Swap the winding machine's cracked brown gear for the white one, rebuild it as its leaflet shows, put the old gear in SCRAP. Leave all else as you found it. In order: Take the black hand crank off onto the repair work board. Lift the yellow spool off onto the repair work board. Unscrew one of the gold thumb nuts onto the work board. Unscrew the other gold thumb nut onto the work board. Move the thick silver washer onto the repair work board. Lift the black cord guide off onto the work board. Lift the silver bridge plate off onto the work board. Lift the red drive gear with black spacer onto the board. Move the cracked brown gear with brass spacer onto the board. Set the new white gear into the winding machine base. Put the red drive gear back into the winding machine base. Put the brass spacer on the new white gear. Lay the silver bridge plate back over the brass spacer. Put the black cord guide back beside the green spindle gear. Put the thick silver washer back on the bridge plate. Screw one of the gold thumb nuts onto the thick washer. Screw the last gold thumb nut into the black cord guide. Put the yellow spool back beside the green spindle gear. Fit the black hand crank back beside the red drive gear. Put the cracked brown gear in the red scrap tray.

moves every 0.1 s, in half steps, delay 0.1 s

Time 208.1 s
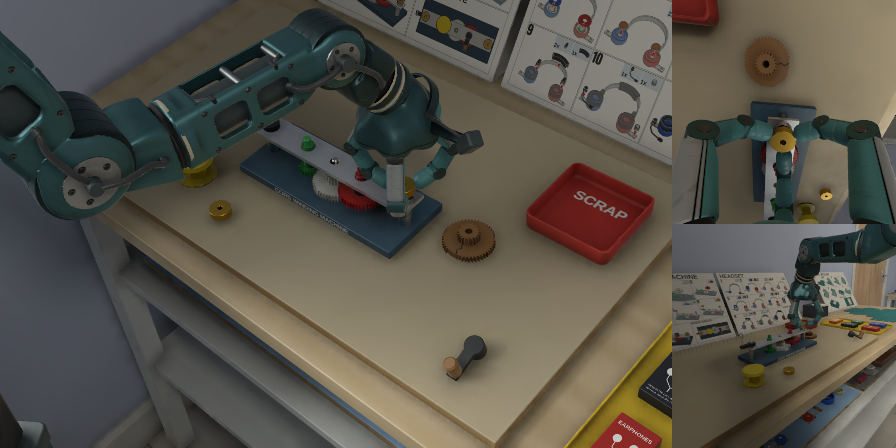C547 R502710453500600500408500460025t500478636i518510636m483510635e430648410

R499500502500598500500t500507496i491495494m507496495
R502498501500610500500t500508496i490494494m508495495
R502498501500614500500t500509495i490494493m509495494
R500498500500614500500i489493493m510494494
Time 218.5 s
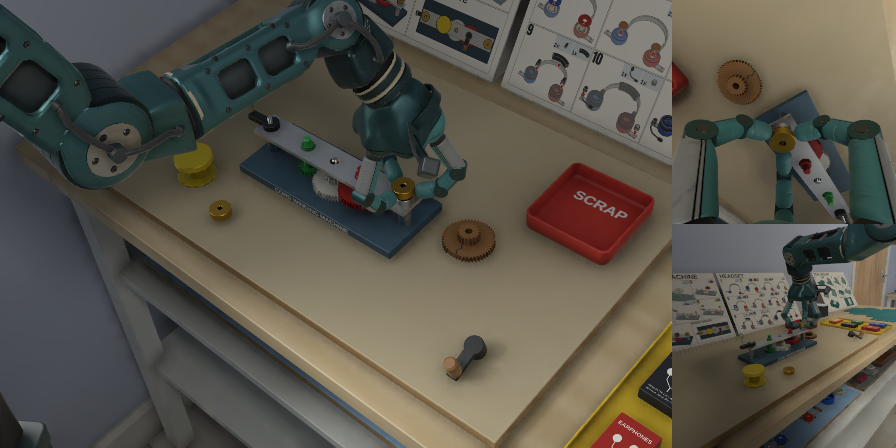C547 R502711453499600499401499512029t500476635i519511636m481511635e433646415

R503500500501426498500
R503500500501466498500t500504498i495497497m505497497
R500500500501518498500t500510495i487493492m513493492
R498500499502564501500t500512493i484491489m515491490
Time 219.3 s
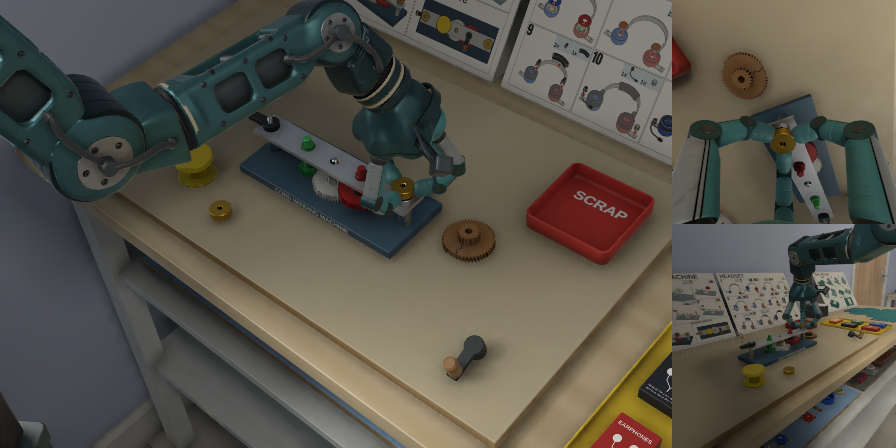C547 R502711453499600501401499517021t500480635i516509635m484509634e433646415

R500498500498616499500t500507496i490494494m509495495
R500498500498616499500t500506497i492495495m507496496
R500498500499612502500t500505497i493496496
R500498500499608502500t500504497i494496496m506497496
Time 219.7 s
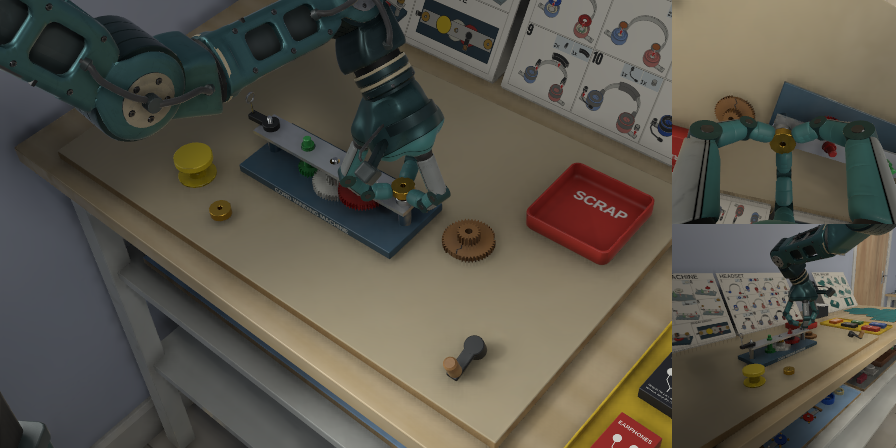C547 R502711453501600501446500584021t500480635i516509635m484509634e443638425

R498498499499596502500t500503499i496498498m504498498
R498498499500558500500t500501499i499499499m501499499
R498498499500510500500t500499500i501500500m499500500
R498500499500454500500
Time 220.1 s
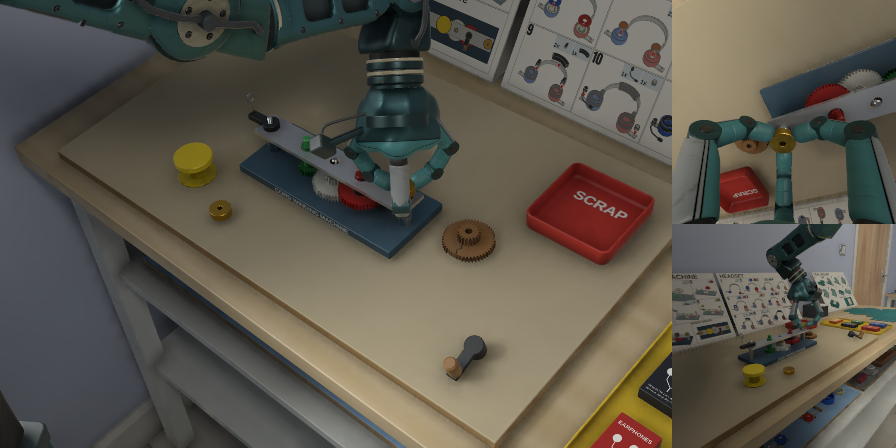C547 R502711453500600500507500600023t500479636i517510636m484509635e456626433

R498500499500412500500t500498500i501501500m499501500
R498500499500392500500
R497500500498386499500
R500500500498384499500m500500499
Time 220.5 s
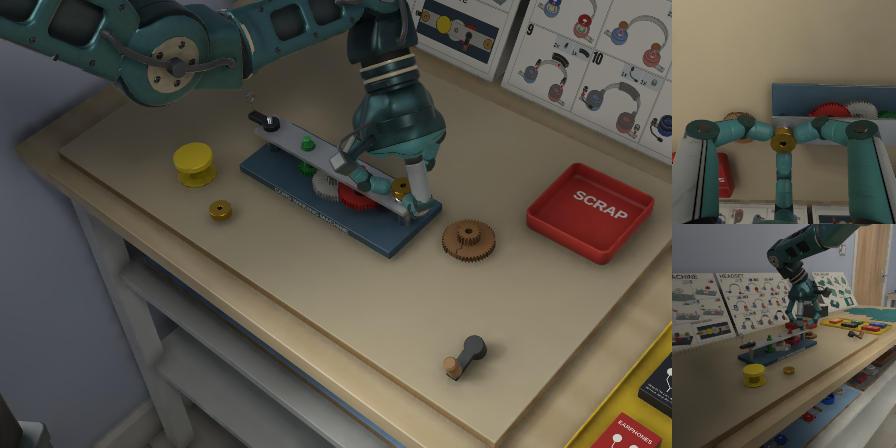C547 R502711453500600501458499591027t500477636i518510636m481511635e446636427

R500500500500384500500i501501500
R501500498501386498500m499500500
R498500499501386498500
R500500500501392498500m499501501
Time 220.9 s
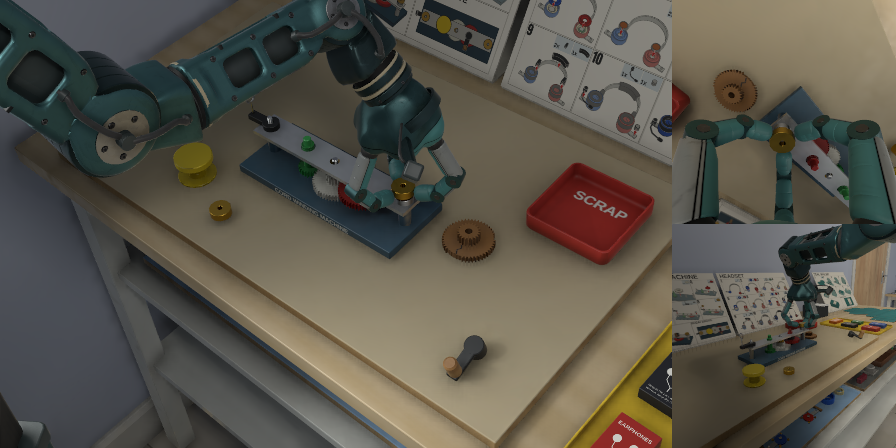C547 R502711453499600500405499530028t500477636i519511636m482511634e435645417

R500500500501398498500t500500501i500500501m499501502
R501500498501430498500t500501500i499500500m499500501
R503500500501470498500t500505498i494497497m505497498
R500500500500522500500t500510495i488493492m512493492
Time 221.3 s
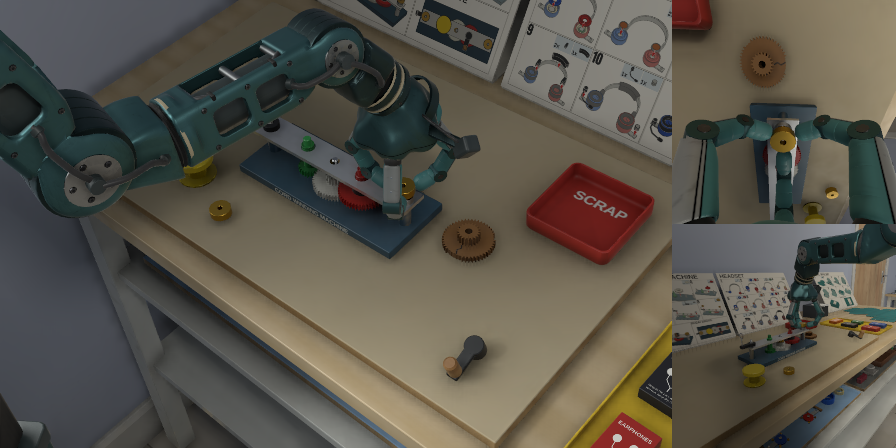C547 R502711453500600500407500463029t500477636i519511636m480511636e431648410

R500500500500566500500t500502501i501500501m501499501
R500498500500594500500t500503499i496498499m503498499
R500498500500608500500t500508495i490494493m510494494
R500500500500614500500t500511492i485491489m514492489
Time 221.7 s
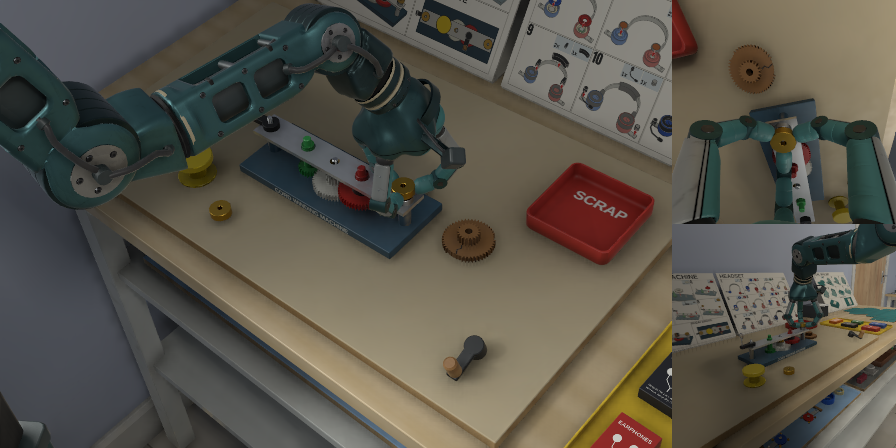C547 R502711453500600500400500499024t500479636i517510636m483510635e432647413

R500500500498616499500t500509494i489493492m511493492
R500498500498614499500t500507496i492495494m509495494
R500498500500614500500t500506497i493496496m507496496
R500498497500612500500t500505497i494496496m506496496
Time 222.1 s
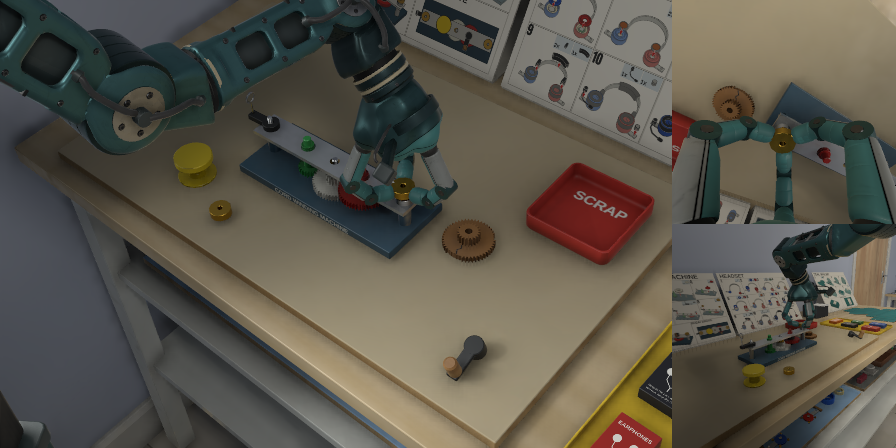C547 R502711453500600500431500573021t500480635i515509634m484509634e441640423

R500498497500606500500i495497497m505497497
R498498499500592500500t500503498i497498498m504498498
R497498497500556500500t500501499i499499499m502499499
R497500497499510502500t500499500i500500499m500500499
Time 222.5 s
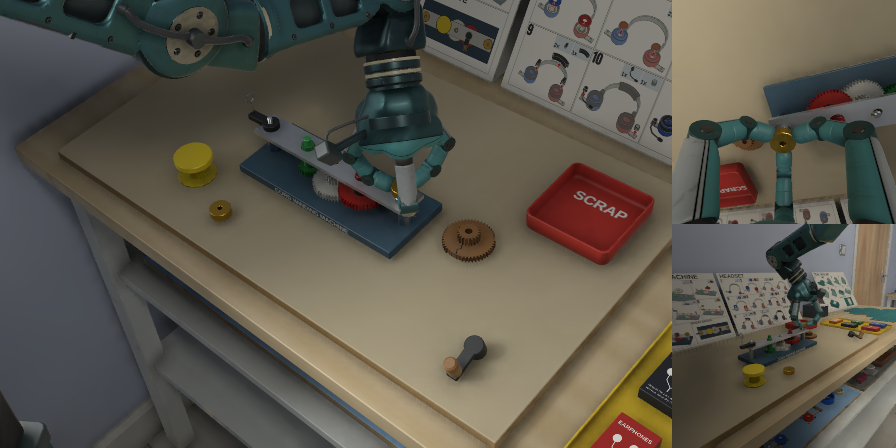C547 R502711453501600500500500600022t500479635i516509635m484509635e454628432

R498500499499454502500t500499500i501500500m499500500
R497500500502412501500t500498500i501501500m499501500
R497500497502390501500t500498500
R498500499500386500500
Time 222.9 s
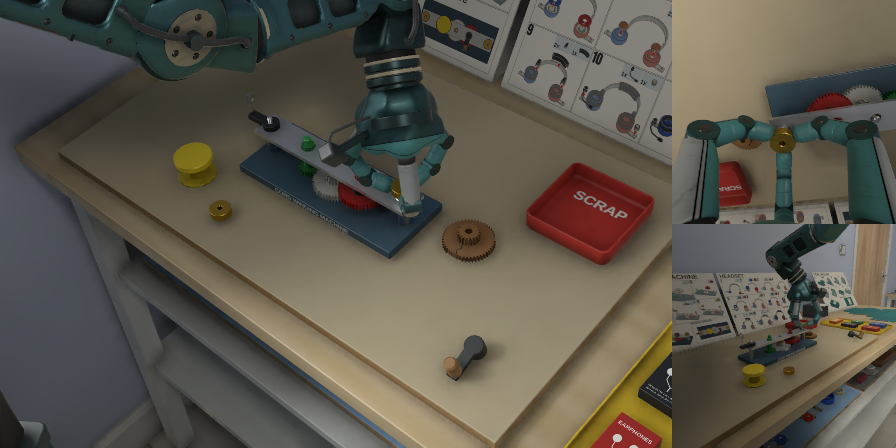C547 R502711453500600500477500597026t500478636i518510635m482510635e450632430

R500500500500386497500
R500500500501384498500m500500499
R500500500501384498500i501501500
R500500500501386498500m499500500
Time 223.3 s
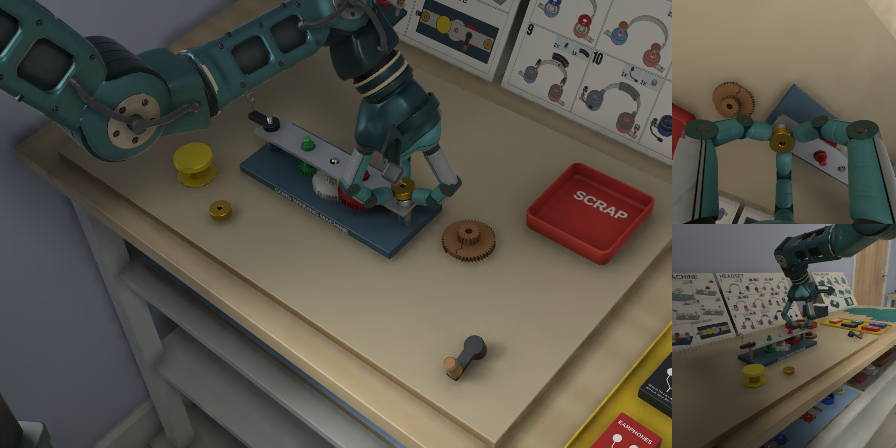C547 R502711453499600500413499549027t500476636i518510635m481511635e437643419

R500500500501392498500
R500500500501398498500t500501501i500500501m499501502
R503500500501428498500m500500501
Rt500505498i495497498m505497498
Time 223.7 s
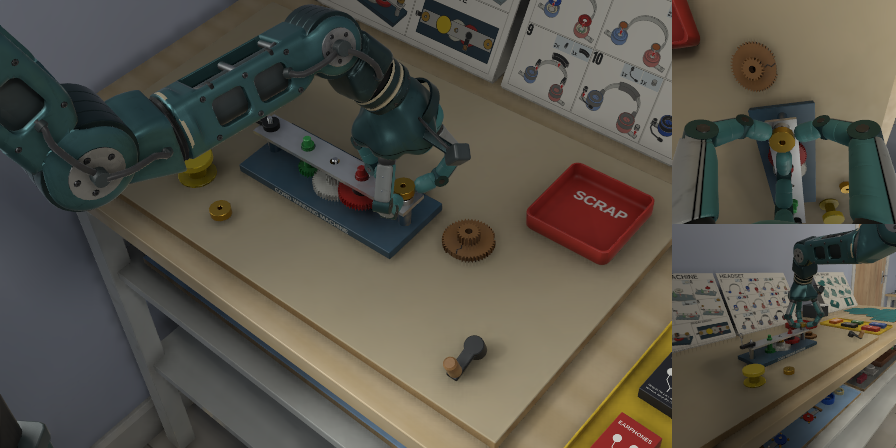C547 R501711453499600499404499473029t500476636i519511635m481511635e431648411

R500500500501522498500t500510494i488493492m512493492
R497500500501568498500t500514492i483490488m516491488
R499498502500596500500t500509495i489494493m510494493
R499498502500610500500t500510495i489493493m511494493
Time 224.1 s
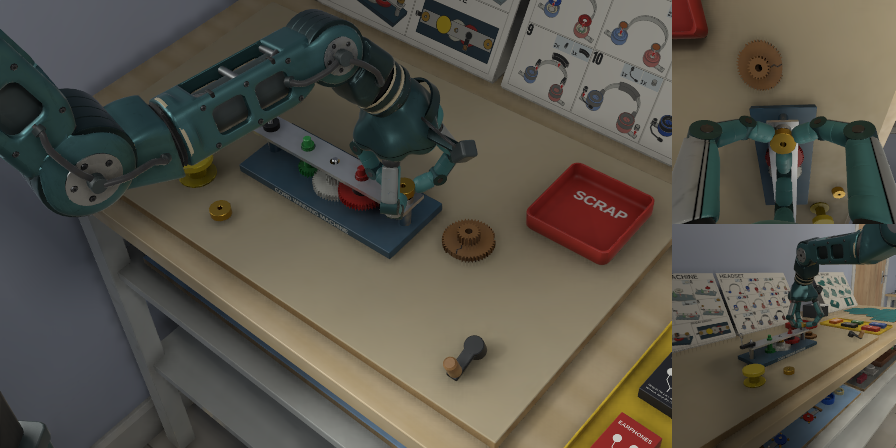C547 R502711453500600500402500480021t500480635i516509634m484509634e431648411

R499498502500614500500
R499498502501616498500t500509495
R499498502498616499500t500507495i491495494m509495494
R499498502497616500500t500506497i493496496m507496496
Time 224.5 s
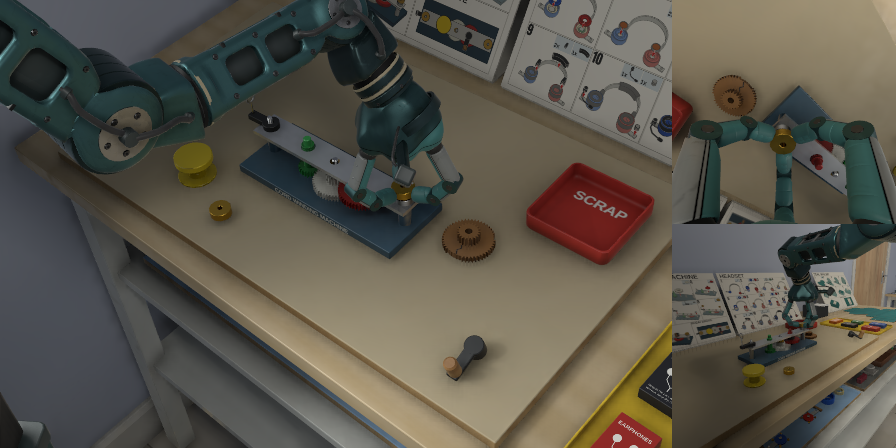C547 R502711453500600501417499556021t500480635i516509635m484509634e438643420

R500498500499614502500t500505497i494497496m506496496
R500498500500608500500i495497497m506497497
R500498500497594500500t500504498i495497497m505497497
R498498499499556502500
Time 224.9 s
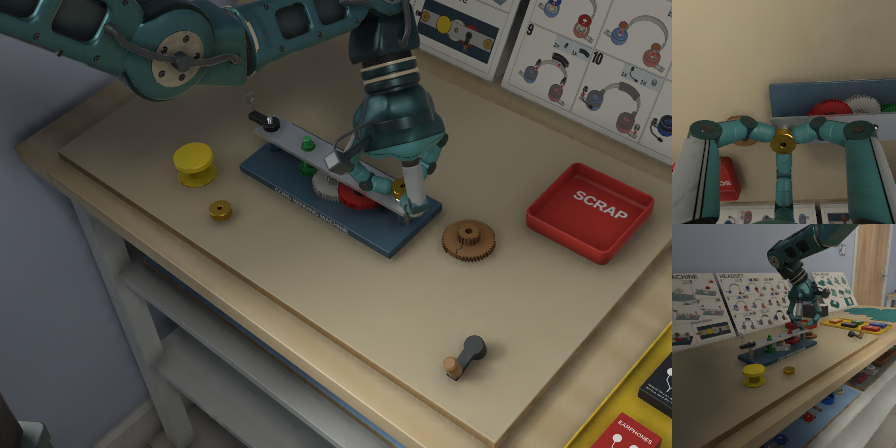C547 R502711453501600501484499599022t500480635i516509635m484510635e451631430

R498498499499520502500
R498498499t500503498i496498498m504497498
Rt500502499i498499499m503498499
Rm503498498
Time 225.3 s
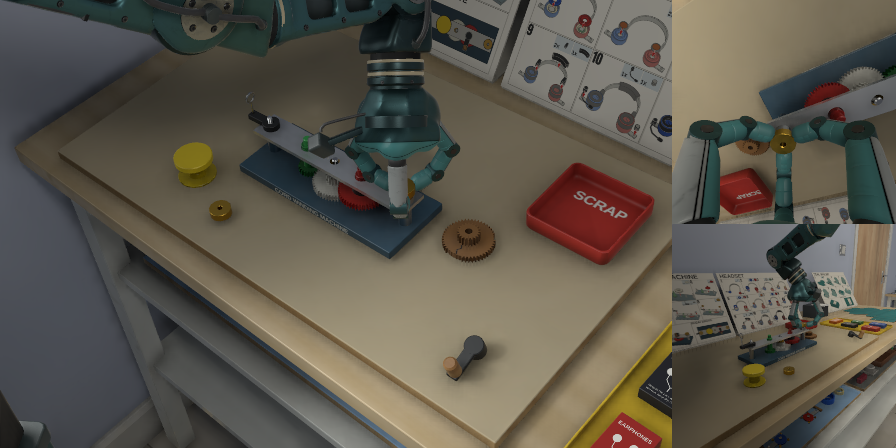C547 R502711453500600500509500600022t500480635i516509635m483510635e457625434

Ri497498498
Rt500501499i498499499m502499499
Rt500500499i499500500m501500500
R500500500500474500500t500499500i501500500m499500500
R500500500500432500500t500498500i502501500m499501500
R500500500500402500500m498501500
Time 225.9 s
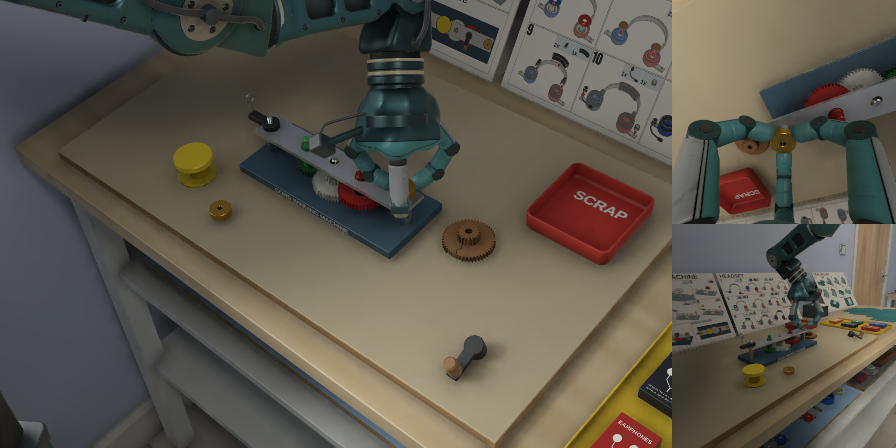C547 R502711453500600500502500600025t500478636i517510636m482510636e455626433

R498500499501392498500
R497500500501388498500
R498500499498386499500
R500500500498386499500i501501500
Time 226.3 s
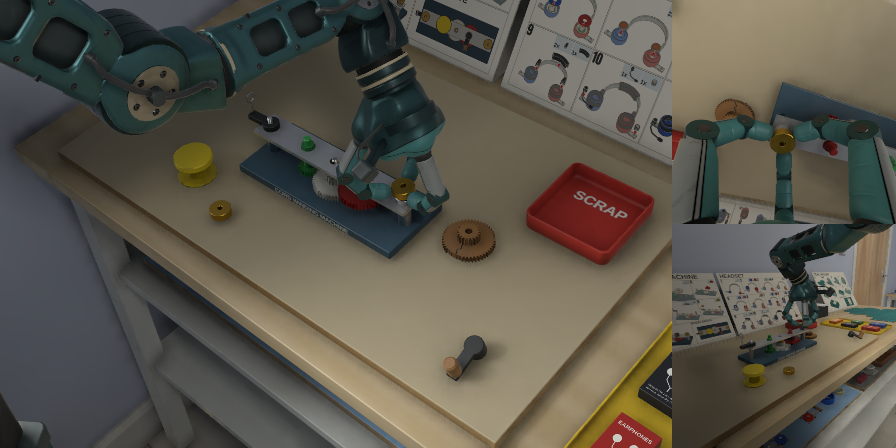C547 R502711453500600500433499575028t500477636i518511636m480511636e441640424

R500502500500386500500
R500502500500388500500
R501500498501394498500
R501500498503408500500t500500501i498499501m502499501
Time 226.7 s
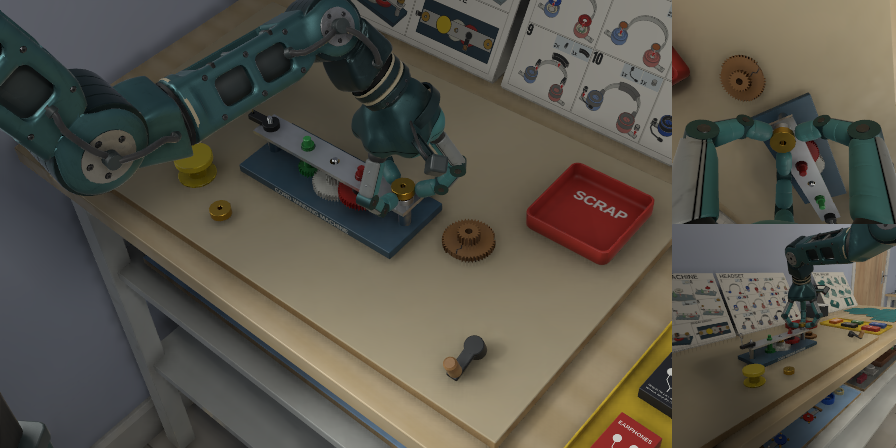C547 R502711453499600499400499502029t500477636i519511636m480511636e432647414

R501500498503444500500t500502499i498499499m502499499
R500500500500490500500t500507497i492495495m508495495
R500500500500542500500t500501499i498499499m502499499
R499500502500580500500t500504498i494496497m506496497
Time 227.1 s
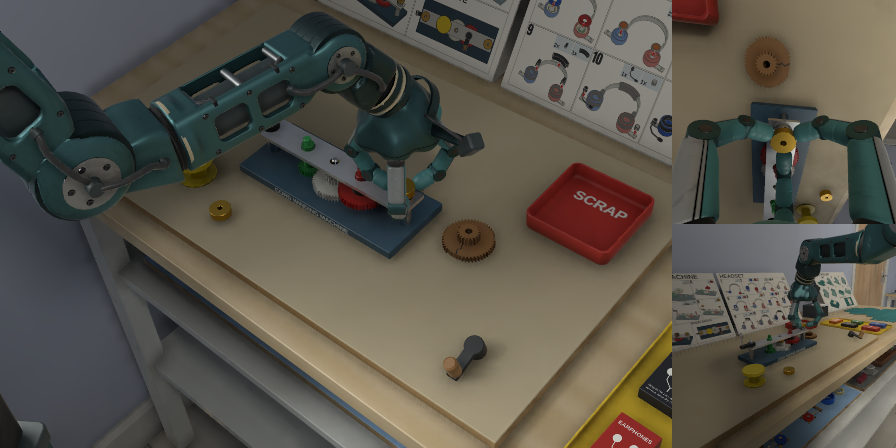C547 R502711453500600500408500462024t500479635i517510635m483510635e431648410

R499500502500602500500t500508496i489494494m510494494
R500500500500610500500t500511494i486492491m513492491
R500498500500614500500
R500498500498616499500t500509495i489494493m511494493
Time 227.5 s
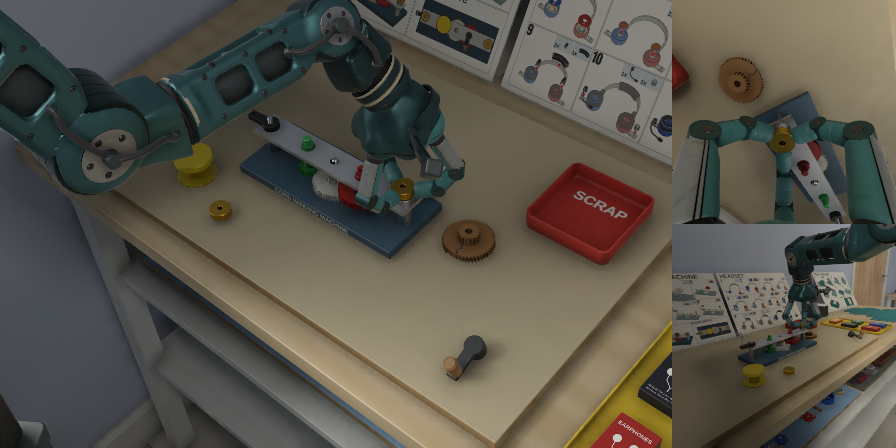C547 R502711453499600500404499527021t500480635i515509634m485509634e434646416

R501498498498616499500t500508495i491495494m509495494
R501498498500614500500t500506497i493496496m507496496
R501498498500610500500t500505497i495497496m506496496
R500498497500604500500t500504498i496497497m505497497
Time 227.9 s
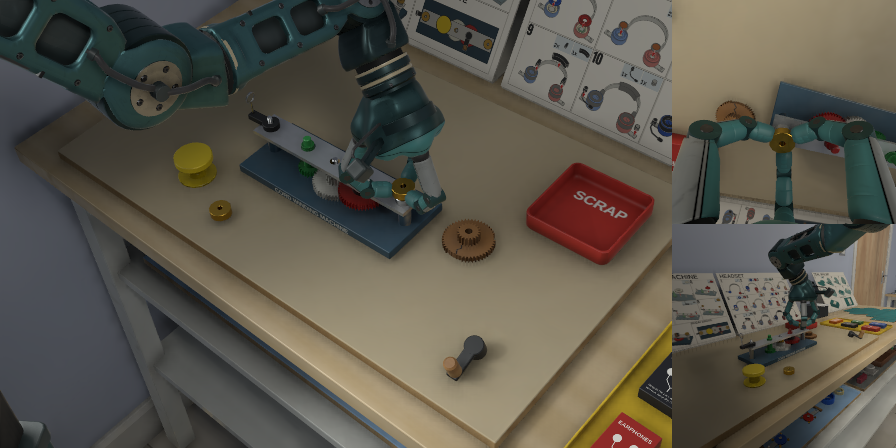C547 R502711453500600500455500589021t500480635i515509635m484509634e445637427

R500498497500578500500t500502499i497498499m503498499
R498500496499538502500t500501500i499500500m501500500
R497500497500488503500t500499500i500500499m500500499
R497500497502438501500t500498499i501500499m499500499
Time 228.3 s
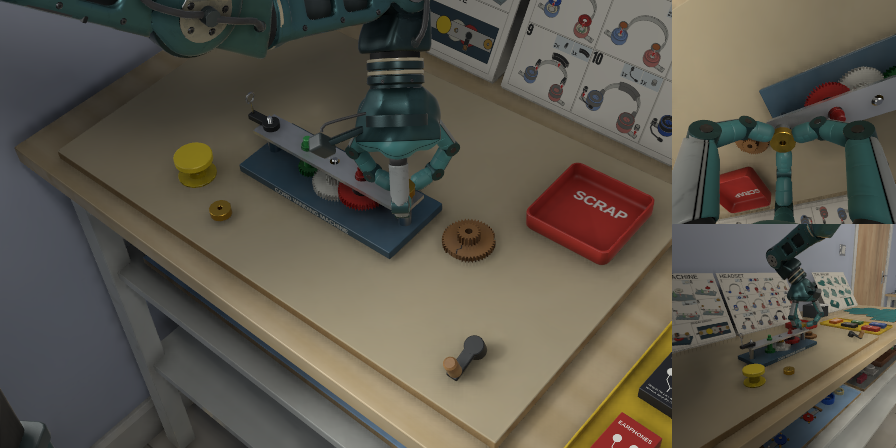C547 R502711453501600500508500600023t500479636i516509635m484509635e456625434

R498502499500404500500t500498499m499501499
R498500499500390500500
R500500500500384500500
R498500499501382498500
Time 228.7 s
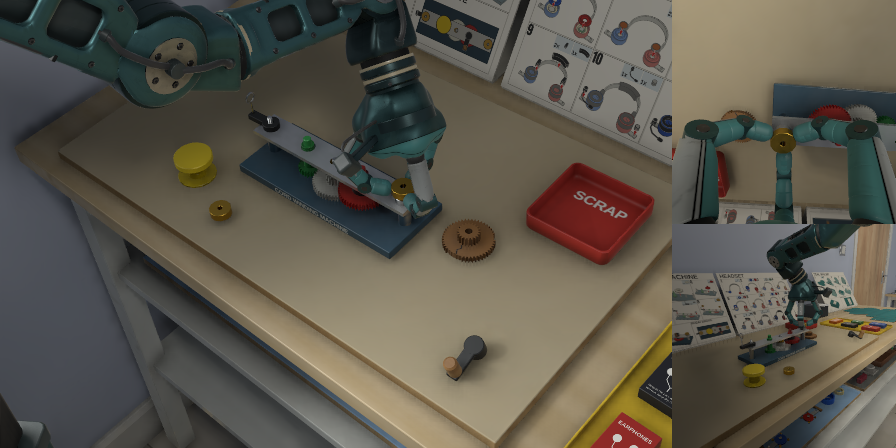C547 R502711453499600500453500588026t500477635i517510635m482510635e446636427

R498500499501382498500
R498500499500382497500
R500500500500386497500
R501500498501392498500t500501500
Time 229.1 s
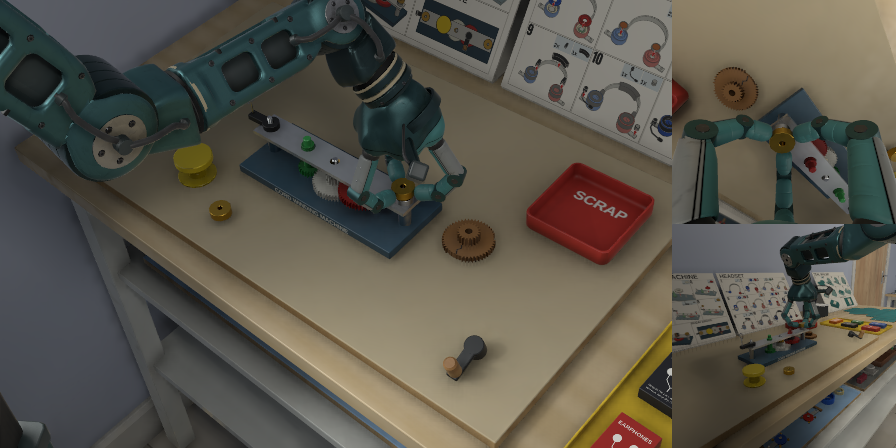C547 R501711453499600500403499524027t500476635i517510635m482511635e434646416

R503498500501404498500t500500502i500500502m500500502
R503498500503440497500t500503500i498499500m502499500
R502500501501484498500t500508496i491495494m509495495
R500500500500538500500t500512493i485492489m514492490
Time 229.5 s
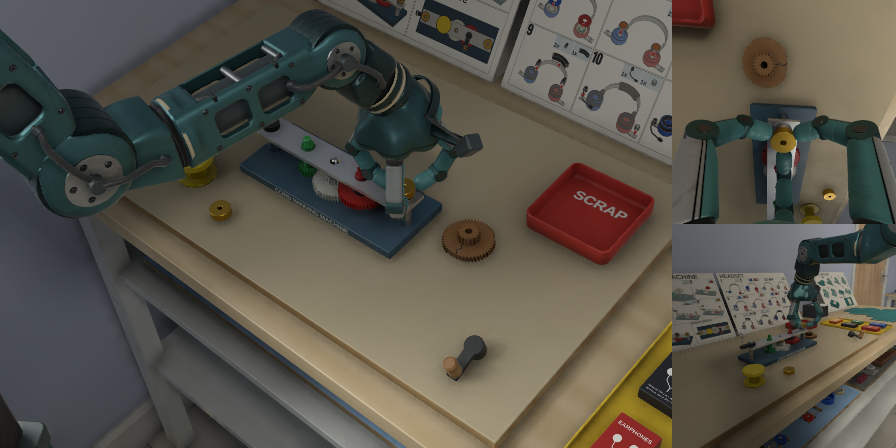C547 R502711453500600499408500461026t500477636i518510636m482510636e431648410

R499500502500578500500t500508496i490494493m509495494
R499498502501600498500t500508496i490494493m509495494
R499498502501610498500i489494493m510494494
R500498500500614500500t500509495m510494493
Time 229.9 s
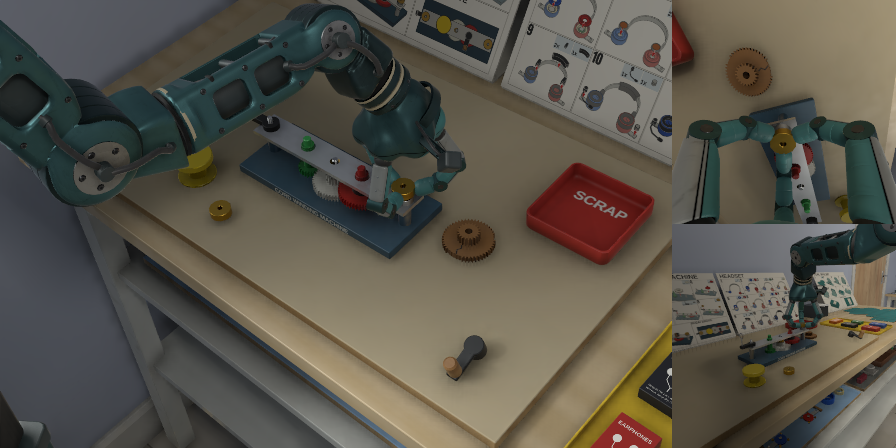C547 R502711453500600500400500505022t500479635i516509634m484509634e432647414

R500498500498616499500t500508496i490494494m509495494
R500498500498616499500t500507496i491495495m508495495
R500498500500616500500t500505497i493496496m507496496
R500498500499612502500i494496496m506496496
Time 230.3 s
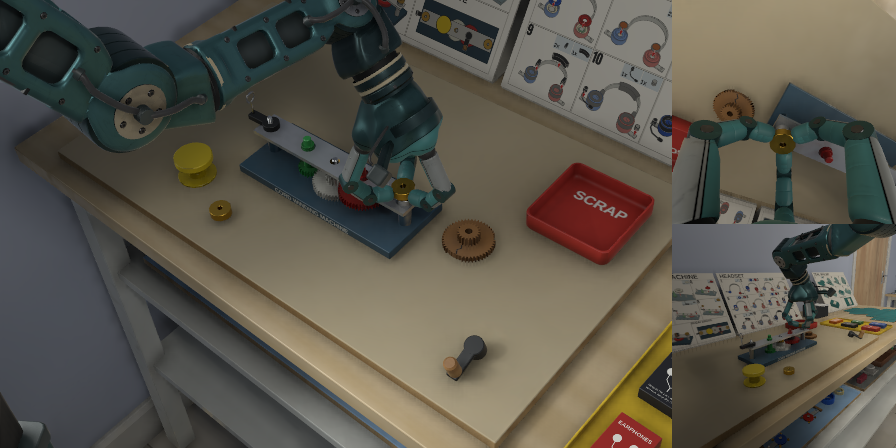C547 R502711453501600501436500576021t500480635i515509634m484509634e441640424

R503498500499606502500t500504497i495497497m506497496
R501498498499584502500t500503498i497498498m503498498
R498498496499544502500t500501500i499500500m501500500
R498498496500494503500t500499500i501500500m499500500
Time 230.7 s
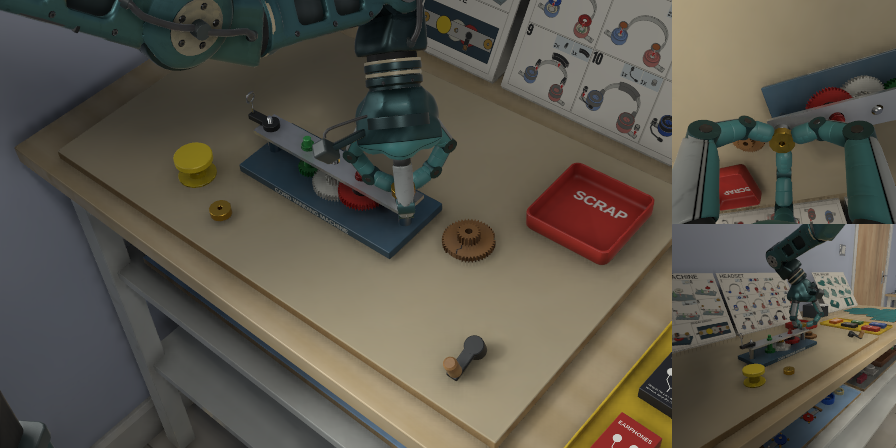C547 R502711453501600500503500600022t500479635i516509635m484509634e455626433

R497500500502444501500m499501500
R497500500500408500500t500498500i501500500m499501500
R497500500500392500500
R500500500500388500500
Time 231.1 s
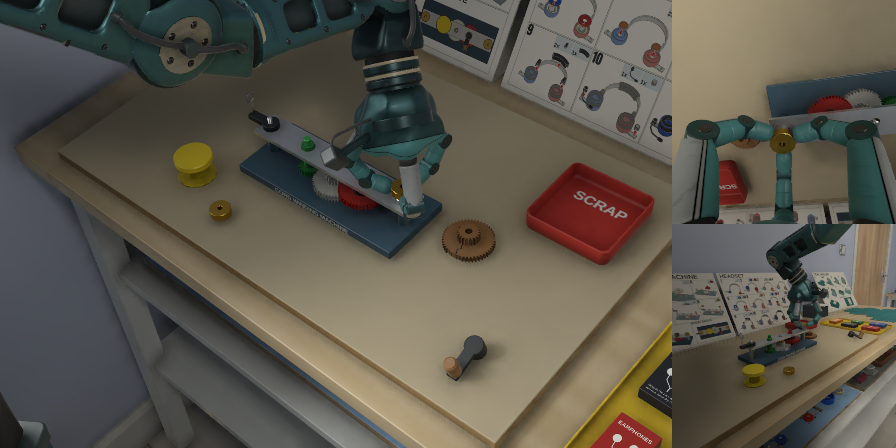C547 R502711453500600500472500596026t500478635i517510635m482511635e449633430

R501500498501386498500
R498500499501386498500
R498500499500386497500
R498500499500386497500i500500499
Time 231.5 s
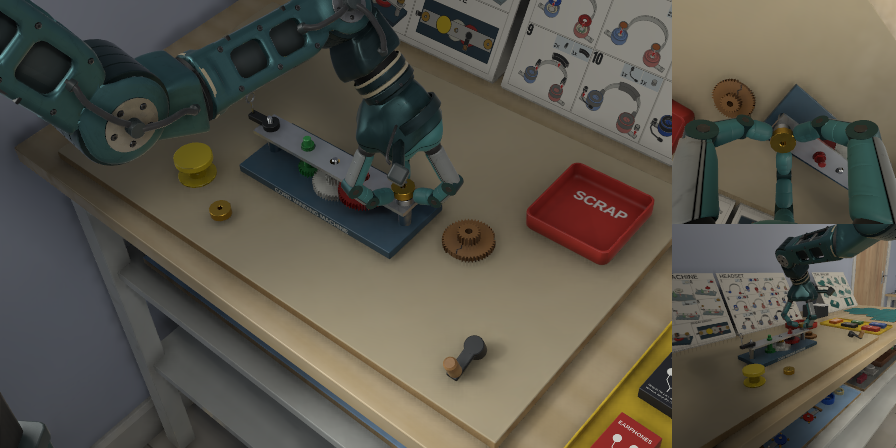C547 R502711453499600500411499545027t500477636i518510635m482511635e436644419

R501500498500392500500
R501500498500402500500t500501501i499500501m501500501
R503500500501438498500t500503499i498499500m502499499
R500500500501480498500t500508496i491495495m509495495
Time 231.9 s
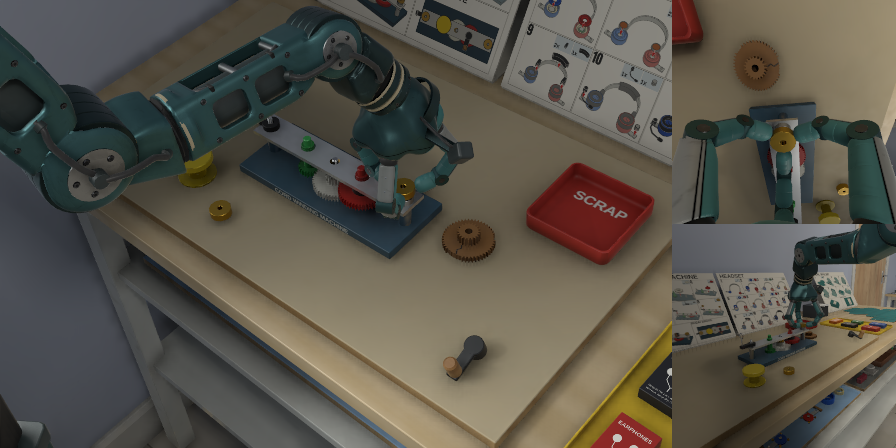C547 R502711453500600499405500470027t500477636i518510635m482511635e431648411

R500500500500532500500t500512493i485491490m514492490
R499500502502574501500t500508496i489493493m510494494
R499500502500596500500i491495494m508496495
R502498501500602500500
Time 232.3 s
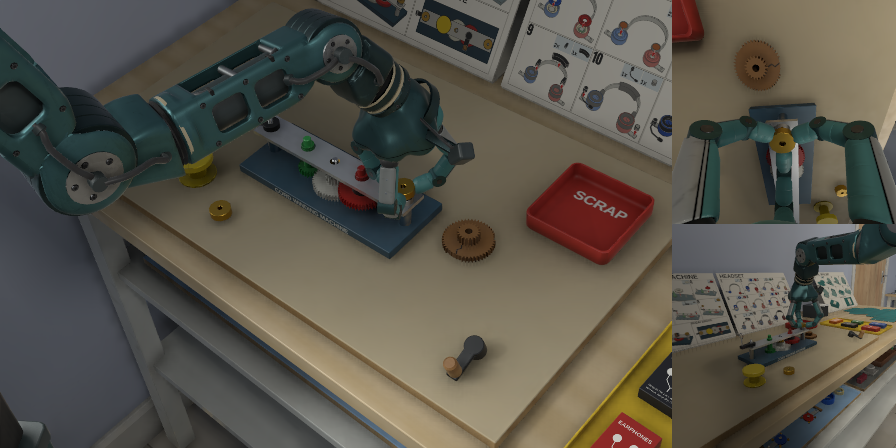C547 R502711453500600500401500484021t500480635i515509634m485509634e431648411

R503498500498602499500
R503498500498598499500t500507496i494496496m506496496
R498500499500566500500t500502498i497498498m503498498
R499498502500524500500t500498500i499500500m501499499
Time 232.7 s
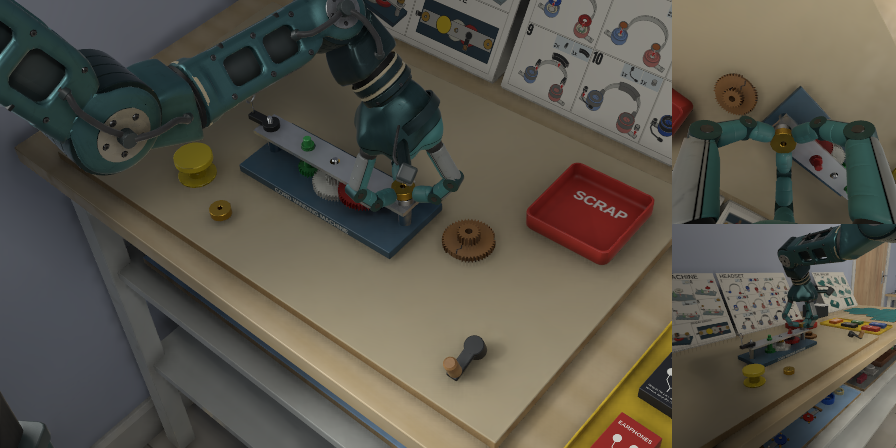C547 R502711453500600500415500552022t500480635i516509634m484509635e437643420

R500498500499480502500i501500500m500500499
R501500498499450502500t500498500m499500499
R501500498500436500500i501500499
R500500500500436500500t500502500i499500500m500500501
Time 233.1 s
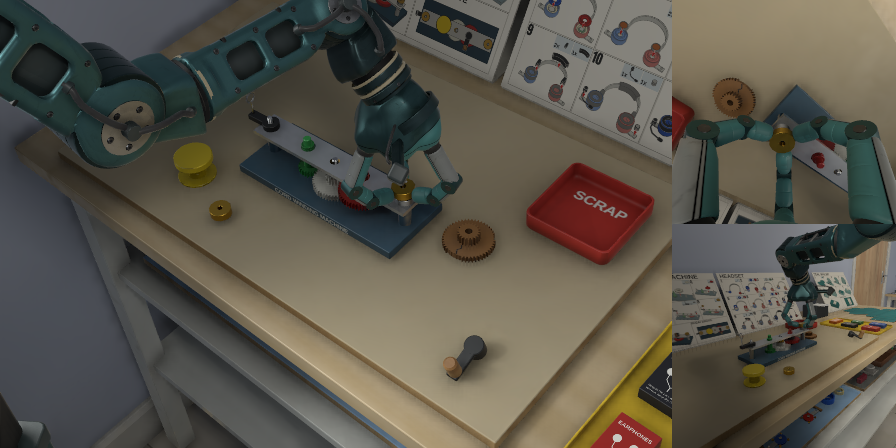C547 R502711453500600500412500547025t500477635i517510635m483510634e436644419

R500500500500458500500t500507498i493496497m506496498
Rt500512495i487493493m513493493
Rt500512493i485491489m515491489
Rt500507496i490494494m510495494
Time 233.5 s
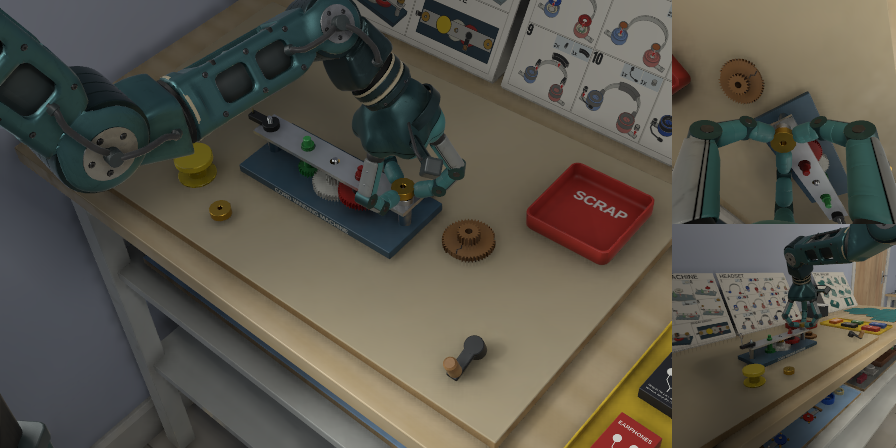C547 R502711453500600500402500518022t500480635i516509635m484509635e433646415

Rt500505497i492496495m507496495
Rt500504498i494496497m506497497
Rt500504498i495497497m505497497
Rt500503498
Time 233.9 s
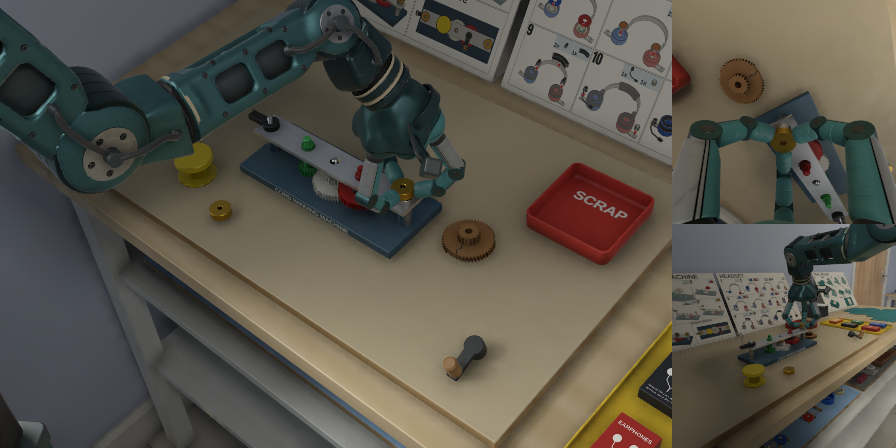C547 R502711453500600500402500519022t500480635i516509635m484509635e433646415

R498500499500502500500t500503499i496498498m504498498
R498500499500530500500t500502499
R500502500500558500500m503498498
R500502500500550500500i497498498
Rt500504498i496498498m504498498
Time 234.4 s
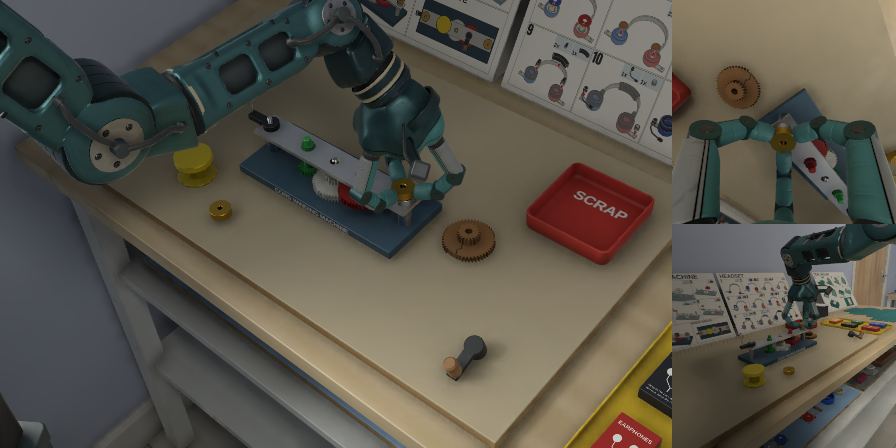C547 R502711453500600500408500538023t500479636i516509635m483510635e435645418

R499500502500504500500i495497497m506497497
Rt500506497i493496496m508496496
hold
Ri494497496m507496496
Rt500505497i495497497
Rt500504497m506497496
Rt500503498i496498498m505497498
Rt500501499i498499499m502499499
Rt500499500i501500500m499500500
hold
Rt500499500i501501500m499501500
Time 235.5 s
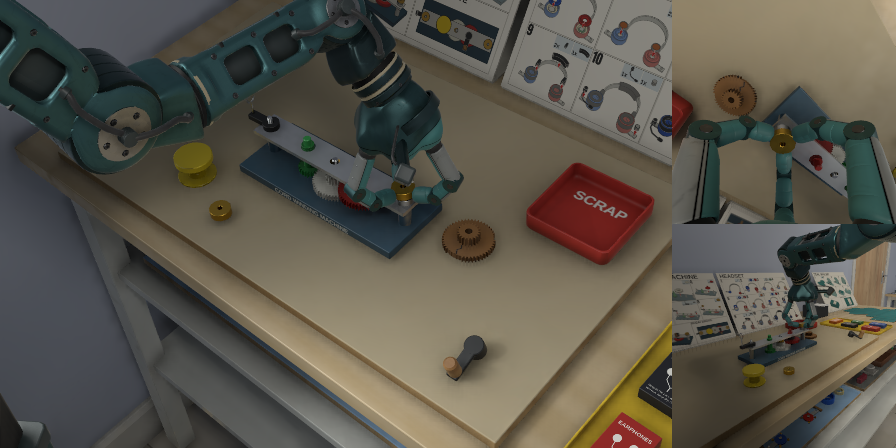C547 R502711453500600500411500547024t500478636i517510635m482510635e436644419

Rt500498500i502501500m498501500
Rt500497500i503502500m497502500
Rt500497500
Ri502501500
Ri502501501m499501501
R501496498i502501501
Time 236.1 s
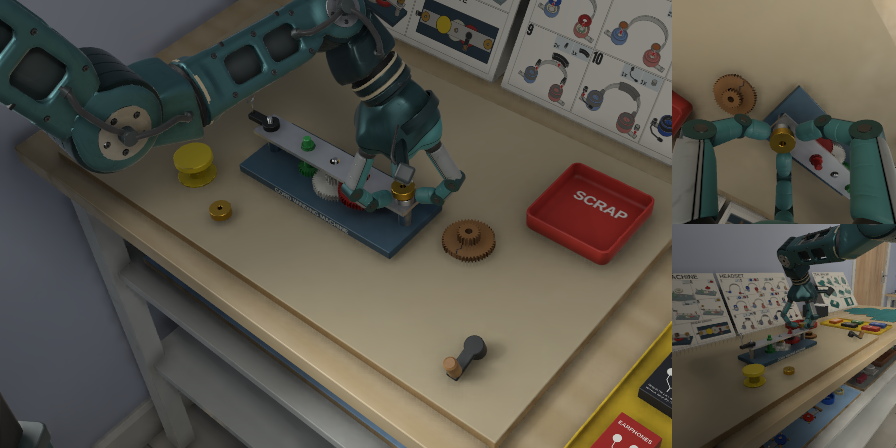C547 R502711453500600500412500547032t500474636i520512635m479512635e436644419

R500482500m499501501
R497466500t500500501
R478464505500502500500
R457472508500506500500i501501500m499501500
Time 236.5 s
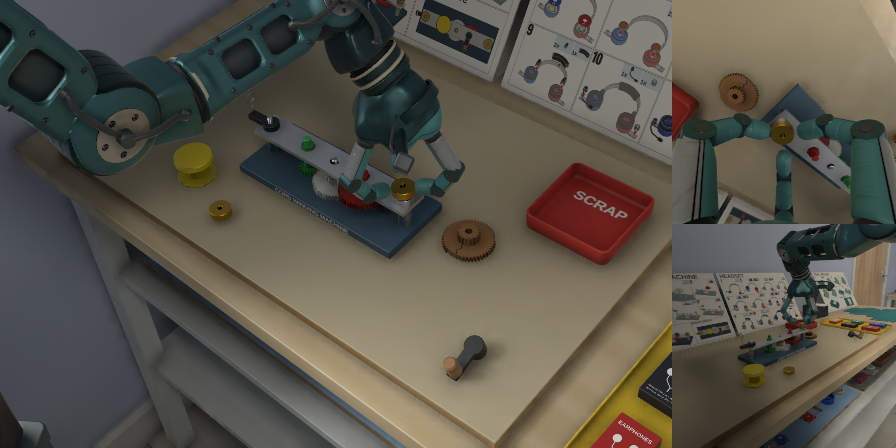C547 R501707453500600500412500547034t500474636i522512636m478513636e436644419

R431494512500510500500
R413512518500512500500
R404526520500512500500
R404530520499512502500
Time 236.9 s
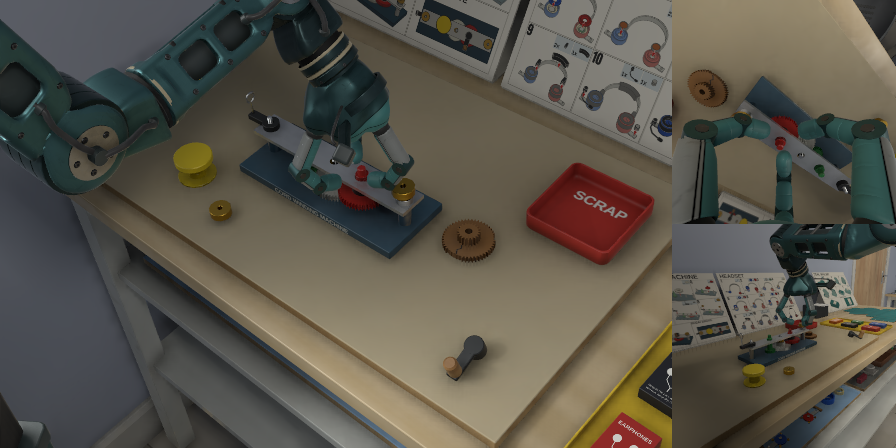C547 R486706456501600500415501553036t500474637i523513636m477513636e428647417

R404532520499512502500
R406532520502512501500
R405532519502512501500
R405532519500512503500
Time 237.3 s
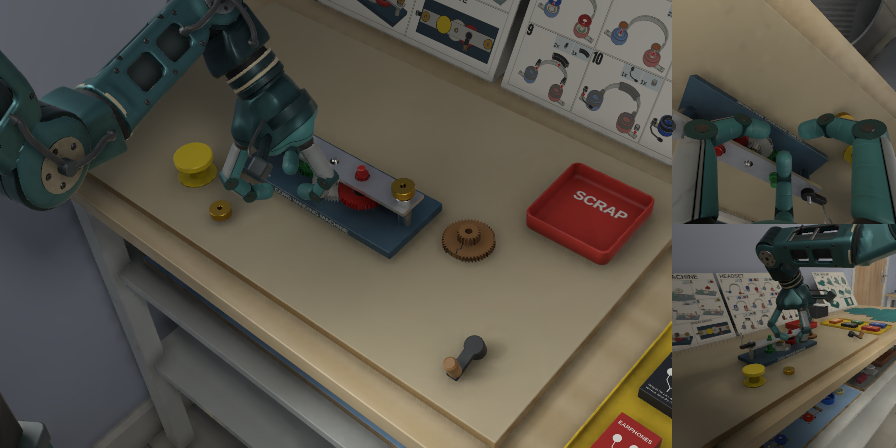C547 R466713460501600500420501560036t500474637i523513636m477513636e419650414

R413530518500510503500
R426526516500508503500
R447518510500506500500
R467510508500504500500
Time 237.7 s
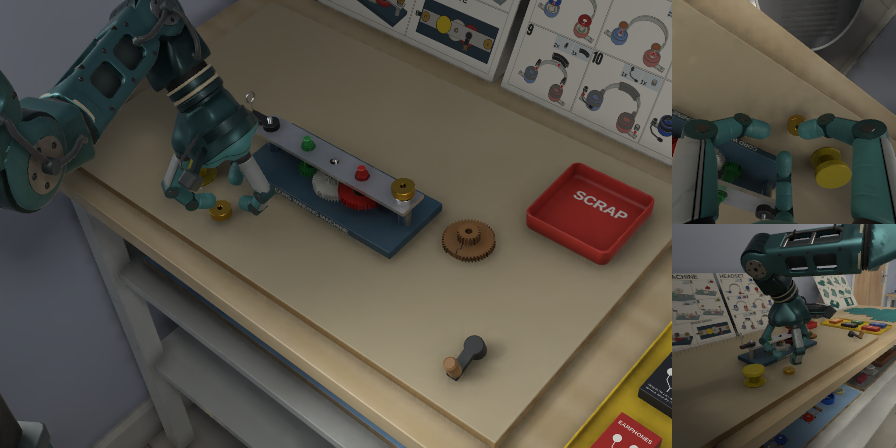C547 R449719464501600500425501566036t500474637i523513636m477513636e414651414

R483506504
R496502502500502503500
R500500500
hold
